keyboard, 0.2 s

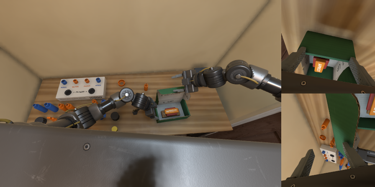R 196 573 367, -57 75 32, 13 47 -87, 65. L 97 752 272, 48 87 8, -15 0 99, 99. Base. Head 4 62. Camera 834, 0 88 47, 100 0 0

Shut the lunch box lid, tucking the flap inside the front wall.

R> d5 f20 s34 k3 e1 l3
